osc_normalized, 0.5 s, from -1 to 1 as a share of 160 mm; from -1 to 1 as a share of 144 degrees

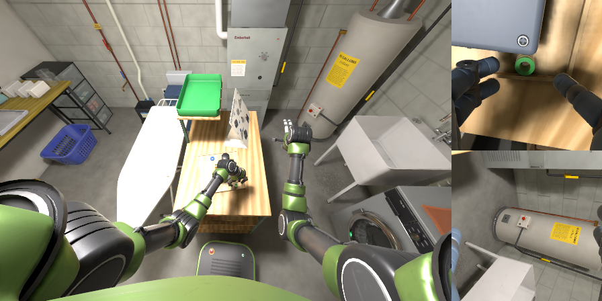R 705 -259 333, 87 -5 -48, 48 4 87, 126, tips 0 -75 146, 12 74 147, -12 74 147. L 509 -20 63, 0 1 -100, 23 -97 -2, 52, tips 0 35 146, 12 -34 147, -12 -34 147. Base. Camera 107 7 969, 58 6 -81, 10 -99 0

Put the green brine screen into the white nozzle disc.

[0.000, 0.000, 0.000, 0.000, 0.000, 0.000, -1.00, 0.000, 0.000, 0.000, 0.000, 0.000, 0.000, 0.000, 0.000, 0.000, 0.000, 0.002, -0.116, 0.000, 0.000, 0.000, 0.34, 0.000, -0.028, -0.001, 0.000, 0.032, 0.000, 0.000, 0.030, 0.000, 0.000, 0.000, 0.000]
